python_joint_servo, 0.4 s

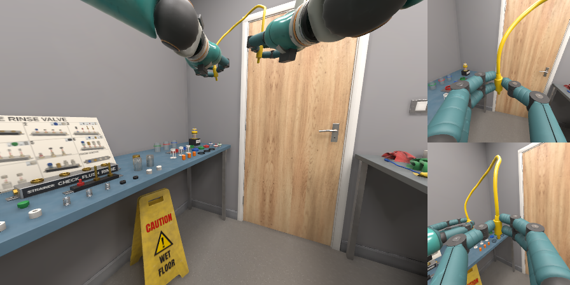R joints 123 52 -107 111 -10 -61 -140, 616 -2 426, 90 39 22, 40 -92 -3, 7, tips 0 -14 144, 12 8 146, -12 11 145. L joints 124 59 -109 106 11 -62 -152, 674 137 405, 100 -4 2, -4 -100 4, 7, tips 0 12 145, 12 -11 146, -12 -12 147. Torso joints 477. Base. Camera 197 22 241, 96 24 -14, 24 -97 0
right.servo_j([2.140, 0.913, -1.861, 1.931, -0.179, -1.067, -2.445])
right.gripper.move(0.007)
right.move_thumb(0.000, -0.014, 0.144)
right.move_index(0.012, 0.008, 0.146)
right.move_middle(-0.012, 0.011, 0.145)
left.servo_j([2.158, 1.028, -1.895, 1.845, 0.200, -1.078, -2.660])
left.gripper.move(0.007)
left.move_thumb(0.000, 0.012, 0.145)
left.move_index(0.012, -0.011, 0.146)
left.move_middle(-0.012, -0.012, 0.147)
torso.move(0.477)
base.move(0.000, 0.000, 0.000)

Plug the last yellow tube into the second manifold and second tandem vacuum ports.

right.servo_j([2.138, 0.913, -1.861, 1.928, -0.179, -1.064, -2.443])
right.gripper.move(0.000)
right.move_thumb(0.000, 0.004, 0.136)
right.move_index(0.012, -0.008, 0.139)
right.move_middle(-0.012, 0.000, 0.140)
left.servo_j([2.157, 1.025, -1.895, 1.841, 0.201, -1.077, -2.660])
left.gripper.move(0.000)
left.move_thumb(0.000, -0.015, 0.129)
left.move_index(0.012, 0.010, 0.136)
left.move_middle(-0.012, 0.011, 0.135)
base.move(-0.089, 0.012, 0.045)
